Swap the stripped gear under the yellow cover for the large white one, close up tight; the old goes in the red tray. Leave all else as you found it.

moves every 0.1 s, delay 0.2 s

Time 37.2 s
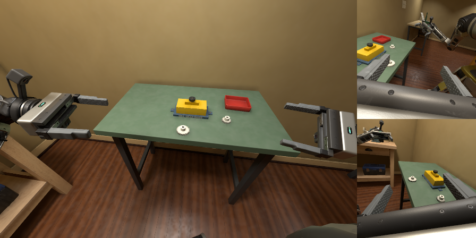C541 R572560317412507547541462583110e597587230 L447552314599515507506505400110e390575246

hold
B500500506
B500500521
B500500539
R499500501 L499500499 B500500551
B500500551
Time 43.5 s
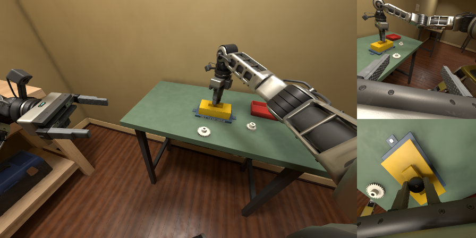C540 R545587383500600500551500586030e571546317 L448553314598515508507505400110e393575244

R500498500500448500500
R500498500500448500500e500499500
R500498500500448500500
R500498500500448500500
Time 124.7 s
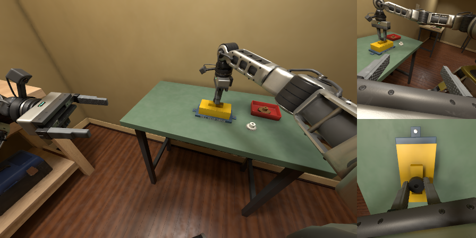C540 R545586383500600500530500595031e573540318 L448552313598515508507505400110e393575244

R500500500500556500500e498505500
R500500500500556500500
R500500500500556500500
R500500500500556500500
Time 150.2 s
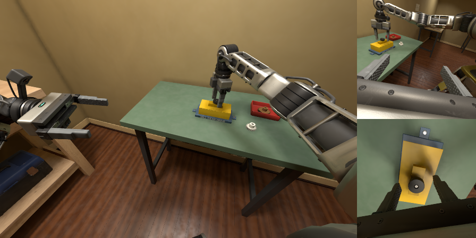C540 R545587383500600500512500401070e572544317 L448553313598515508507505400110e393575244

R500477500503497499500
R501472496508492497500
R502474491513486495500e527503490
R502478487516483494500
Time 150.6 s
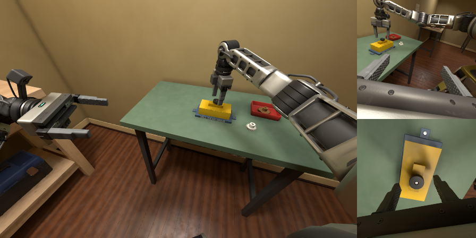C540 R545581383501600503515503401070e575542317 L448553313598515508507505400110e393575244

R502482485516483494500
R501485484516483494500
R500487483515483494500
R500488482515483494500
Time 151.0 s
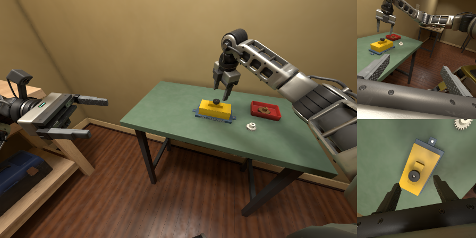C540 R546571377506595531542526413070e589544310 L448553313598515508507505400110e393575244

R500488482516483495500
R500488480516483495500
R500488479515483494500
R500488479514484495500
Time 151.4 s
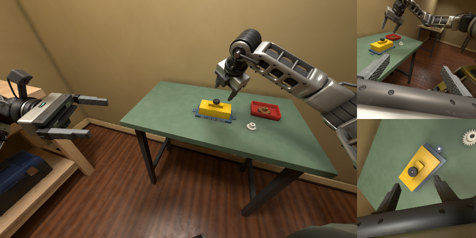C540 R546567370503586551562538431070e601544302 L449553313598515508507505400110e393575244

R499490481511487496500
R500494488506493497500
R499498496502498499500
hold
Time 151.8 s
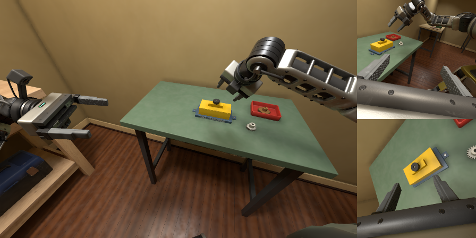C540 R546562361497575566577544454070e610542293 L449553313598515508507505400110e393575244

R500500500
hold
hold
hold
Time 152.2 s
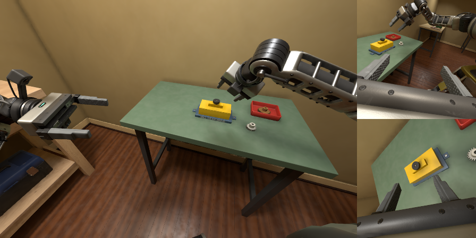C540 R546562361497574567577544454070e610542293 L449553313598515508507505400110e393575244

hold
hold
hold
hold
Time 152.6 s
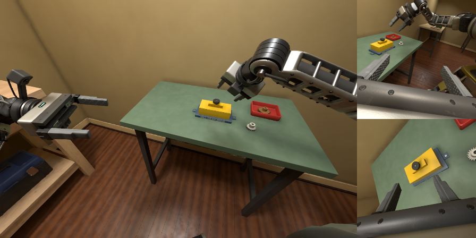C540 R546562361497574567577544454070e610542293 L448553313598515508507505400110e393575244

hold
hold
hold
hold
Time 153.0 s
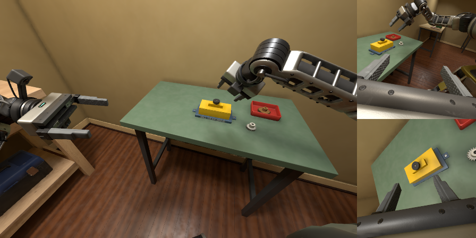C540 R546562361497574567577544454070e610542293 L448553313598515508507505400110e393575244

done
